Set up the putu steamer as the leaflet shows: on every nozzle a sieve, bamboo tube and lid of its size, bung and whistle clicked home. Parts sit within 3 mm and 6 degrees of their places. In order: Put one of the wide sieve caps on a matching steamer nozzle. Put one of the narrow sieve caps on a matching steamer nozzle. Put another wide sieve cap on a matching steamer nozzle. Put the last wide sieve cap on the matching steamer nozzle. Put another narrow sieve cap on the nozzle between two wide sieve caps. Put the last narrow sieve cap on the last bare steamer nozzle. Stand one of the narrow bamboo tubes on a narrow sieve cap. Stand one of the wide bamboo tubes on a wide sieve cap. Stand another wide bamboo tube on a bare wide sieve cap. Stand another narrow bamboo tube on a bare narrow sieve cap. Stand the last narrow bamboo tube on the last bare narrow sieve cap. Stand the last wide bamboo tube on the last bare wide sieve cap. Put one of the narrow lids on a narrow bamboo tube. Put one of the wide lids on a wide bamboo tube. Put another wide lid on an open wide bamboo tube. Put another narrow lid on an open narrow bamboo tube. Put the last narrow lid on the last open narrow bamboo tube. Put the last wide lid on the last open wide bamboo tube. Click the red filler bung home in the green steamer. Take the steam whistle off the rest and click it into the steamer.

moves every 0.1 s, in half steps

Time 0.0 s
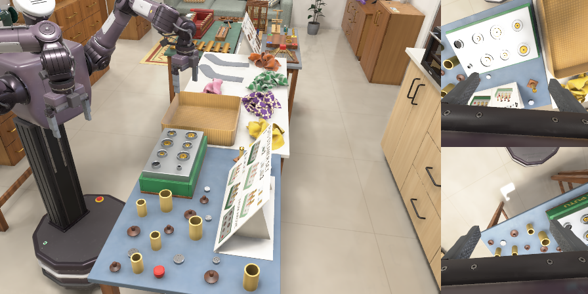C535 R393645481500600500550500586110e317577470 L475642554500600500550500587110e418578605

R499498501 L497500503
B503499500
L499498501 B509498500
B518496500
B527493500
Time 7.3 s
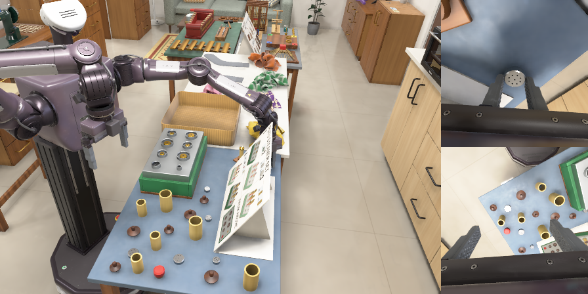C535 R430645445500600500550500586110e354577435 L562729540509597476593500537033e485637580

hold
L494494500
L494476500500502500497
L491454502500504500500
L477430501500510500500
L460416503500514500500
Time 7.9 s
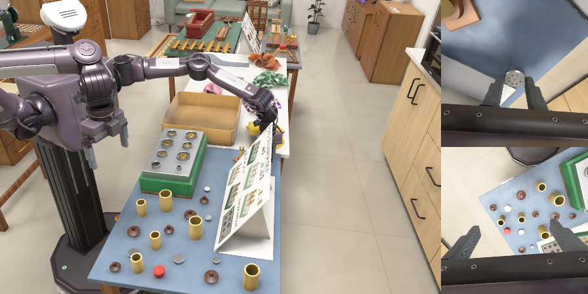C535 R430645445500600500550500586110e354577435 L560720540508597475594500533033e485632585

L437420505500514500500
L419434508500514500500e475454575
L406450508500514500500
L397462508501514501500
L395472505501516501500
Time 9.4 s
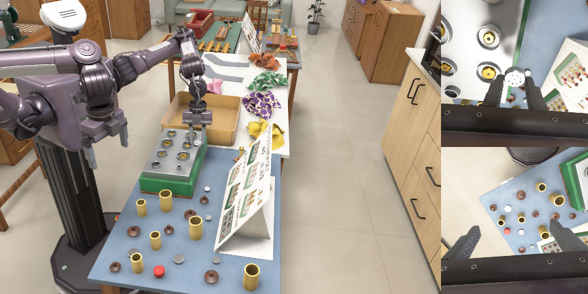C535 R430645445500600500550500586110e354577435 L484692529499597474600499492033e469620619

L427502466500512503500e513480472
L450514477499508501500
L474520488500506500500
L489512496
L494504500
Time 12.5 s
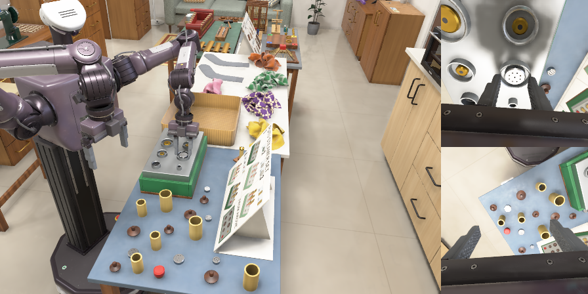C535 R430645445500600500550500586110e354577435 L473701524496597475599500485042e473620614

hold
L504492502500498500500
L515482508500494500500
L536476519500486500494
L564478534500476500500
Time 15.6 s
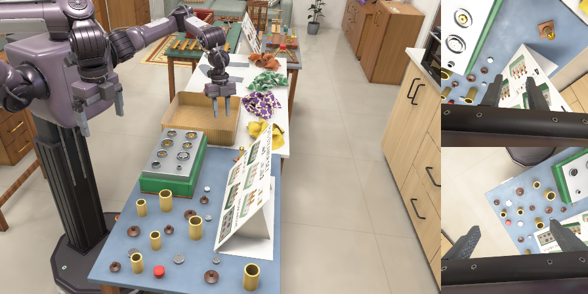C535 R430618445500600500550500586110e354552436 L510666542508597476595500533036e467598623

R497460500e504460499 L496458498e501458499
R496460498e504460499 L497458500e501458499
R494464500e504462496 L497464500e501458499
R496474501e505466493 L497472500e503462497
R497486500e506480495 L497484500e503478497
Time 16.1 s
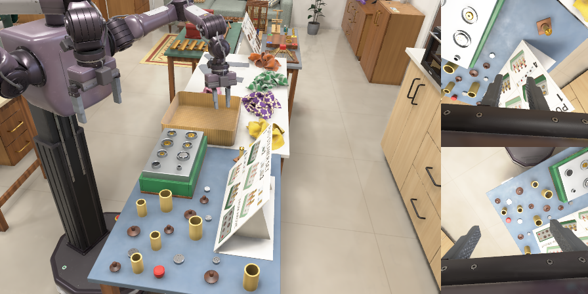C535 R430609445500600500551500586110e354541435 L510657542508597476595500533036e468587623

Re506496500
hold
R497498500
hold
hold
B500500505
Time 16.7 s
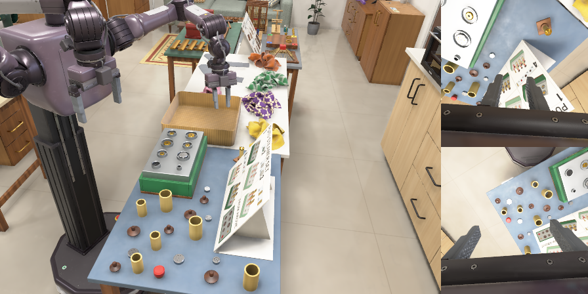C535 R430609445500600500550500586110e354541435 L510657542508597476595500533036e468587623

B500500516
B500500530
B500500544
B500500555
B500500564
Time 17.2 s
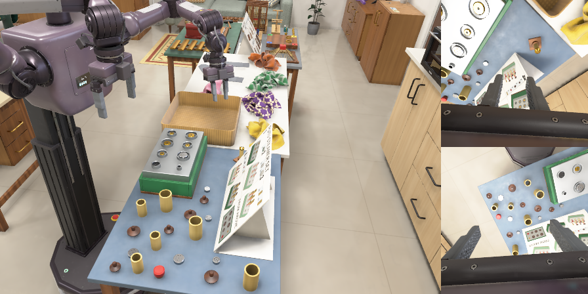C535 R441609454500600500539500592110e368541434 L508657560511597477589500545036e456587635

B500500569
B500500572
B500500571
B500500567
B500500561
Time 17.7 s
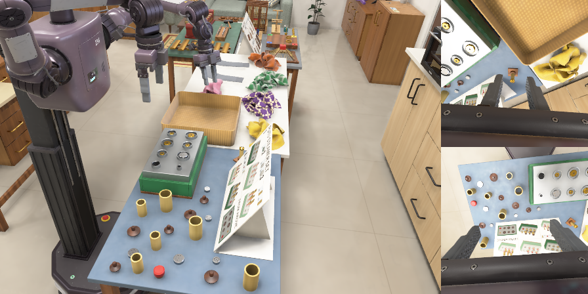C535 R460609477500600500513500599110e395541438 L497657597517597481575500567036e426587655

B500500552
B500500540
B500500526
B500500512
hold
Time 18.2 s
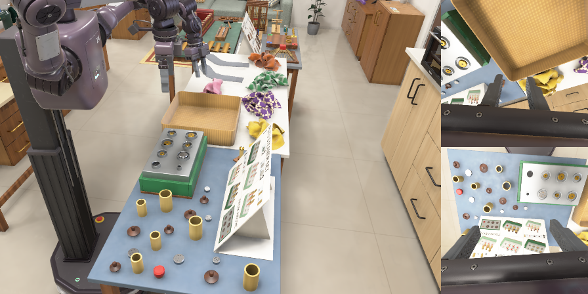C535 R468609490500600500500500600110e408541442 L487657614520597483565500576036e410587662

hold
hold
hold
L497498500499500499500
hold
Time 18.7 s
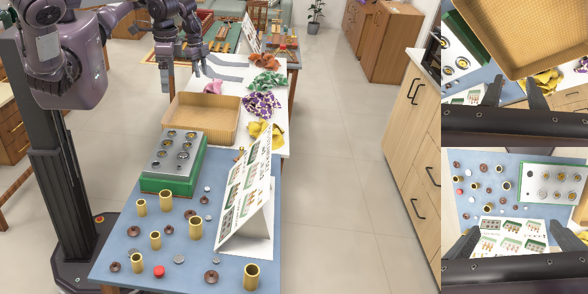C535 R468609490500600500500500600110e408541442 L488657614520597483565500576036e410587662

hold
hold
hold
R499500496
R501500492501502499500
R501500483501504499500
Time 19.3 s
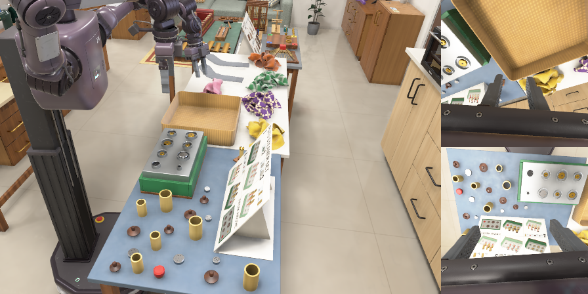C535 R468609489500600501501499600110e408541442 L488657614520596483565500576036e410587662

R503500473503508497500
R508502464504510496500e487506482
R508506455506512495500e481508479
R510508448506514495500e479514473
R509512441507516493500e478518469
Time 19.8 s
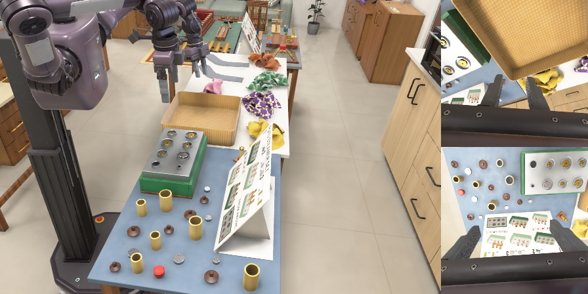C535 R471611478504600505512494599110e403544436 L488657614520596483565500576036e410587662

R508516437509518492500e474522464
R506522434510518494500e473528460
R504530432512520495500e474534459
R501538432514520495500e472540456
R500548436514520495500e472548456
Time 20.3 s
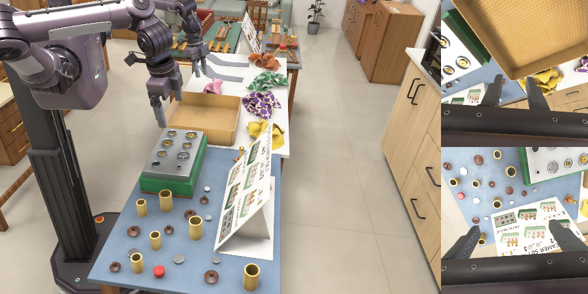C535 R473619460511598516529481594110e394553424 L488657613520596483565500576036e410587662

R496558445517520495500e472554456
R494566454519520497500e473560457
R493576468520518498500e480568459
R492586485521516500500e485576462
R490592504524512500500e489580467
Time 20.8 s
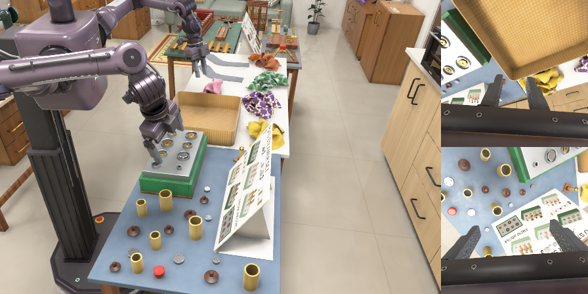C535 R472641451516593533544464582110e387572411 L488657613520596483565500576036e410587662

R489594523525510502500e492584470
R490594543527508503500e503588476
R493590559525506504500e513590481
R500580564522504504500e523594487
R507568563520500504500e530600495
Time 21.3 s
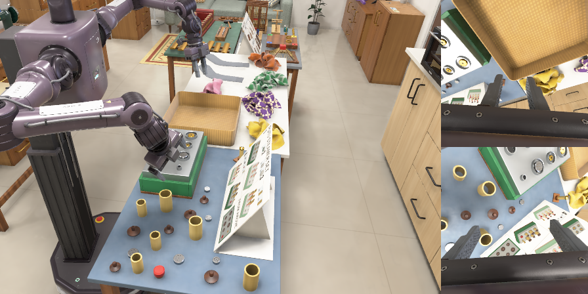C535 R472665465516583553550447569110e388596406 L488657613520596483565500576036e410587662

R512558562517498504500e538594504
R517550568512494505500e553580512
R515548572507488505500e564568518
R515542577503484503500e573560526
R510538581498480504500e579548532
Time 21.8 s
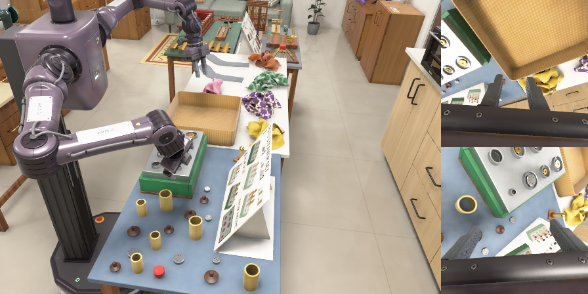C535 R476679484506579561545444569110e403616409 L488657613520596483565500576036e410587662

R509534580494478502500e587532538
R508532576490476501500e588518542
R506528567486474499500e585506545
R505524557482474497500e582496548
R506520546479474494500e574486547
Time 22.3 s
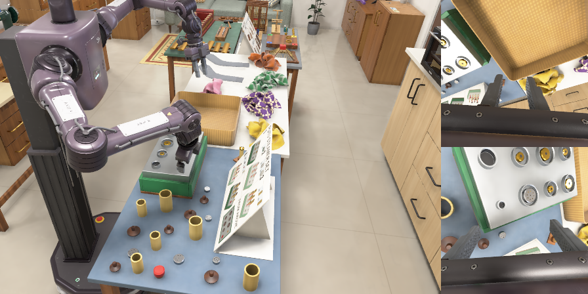C535 R479688503492586550526454585110e425620420 L488657613520596483565500576036e410587662

R508518533478474493500e571478550
R511514522475476493500e566470551
R513510512474478491500e561464551
R515508502472480490500e548466546
R519504494475482490500e541468544
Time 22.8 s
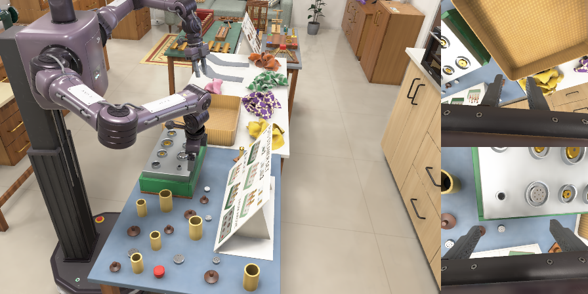C535 R483691507491596525504475597110e442612433 L488657614520596483565500576036e410587662

R520500490475484490500e538462543
R521498487477488489500e530464537
R521496484478490490500e526470536
R519492486482490492500e521470532
R516492485486492493500e517478525
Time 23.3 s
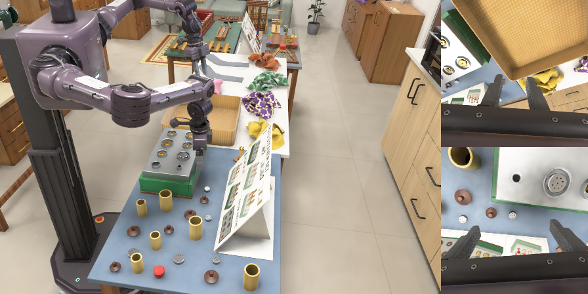C535 R490690504498600505491495599110e449603442 L488657614520596483565500576036e409587662

R512492487489494494500e512484516
R506498489492496497500e509492513
R503496495e507494507
R500498497499500499500
hold
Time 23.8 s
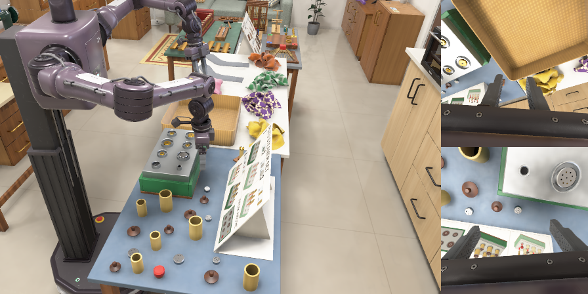C535 R491690502500600500489500599110e451600445 L488657614520596483565500576036e409587662

hold
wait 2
R496498498
hold
R495498497
hold
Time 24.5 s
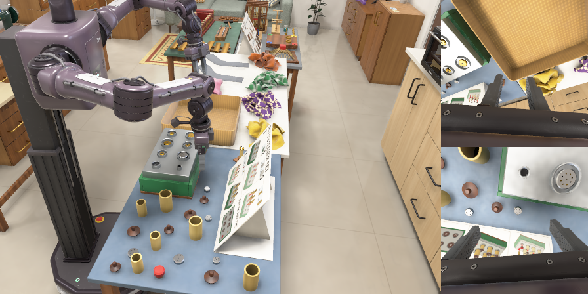C535 R491690502500600500489500599110e450600444 L488657614520596483565500576036e409587662

R497498497
hold
R499498499500500500460
R504508502500500500460e506498510
R511524506500500500460e513494523
R515546508e516506531
R521566508500500500460
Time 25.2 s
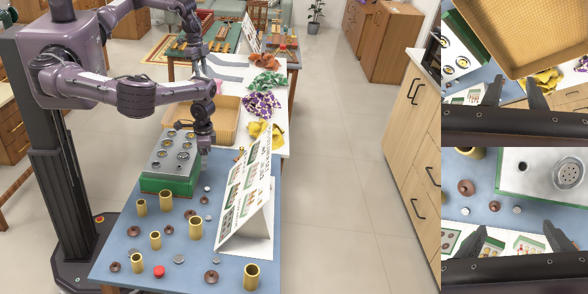C535 R493695504500600500489500599082e452600448 L488657614520596483565500576036e410587662

R517584507500500500460
R512588505501500499469
R504584502
R500570500
R499554499
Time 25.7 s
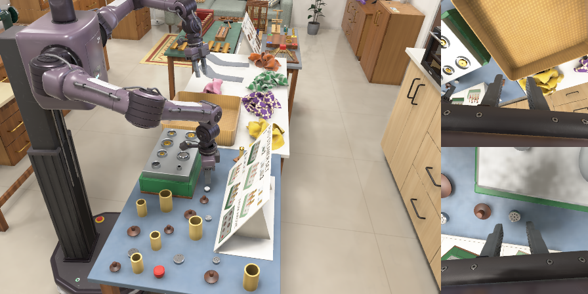C535 R497718505499600500489500599036e455612456 L488657613520596483565500576036e409587662

R499538499
R499522499
hold
hold
R497500497
